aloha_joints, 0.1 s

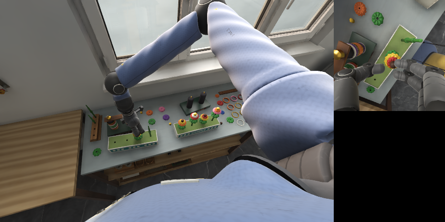R joints 91 12 -116 115 -66 -10 -14, 546 64 913, 0 1 -100, -91 -42 0, 20, tips 0 -22 159, 15 20 160, -15 20 160. Torso joints 850. Base. Head -15 55. Camera 127 -22 1654, 55 -15 -82, -26 -97 0
[1.580, 0.207, -2.016, 2.014, -1.157, -0.183, -0.238, 0.13, 0.000, -0.022, 0.159, 0.015, 0.020, 0.160, -0.015, 0.020, 0.160, 0.850, 0.000, 0.000, 0.000, -0.262, 0.960]

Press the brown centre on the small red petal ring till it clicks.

[1.581, 0.198, -2.010, 1.972, -1.157, -0.162, -0.267, 0.13, 0.000, -0.022, 0.159, 0.015, 0.020, 0.160, -0.015, 0.020, 0.160, 0.850, 0.000, 0.000, 0.000, -0.260, 0.959]
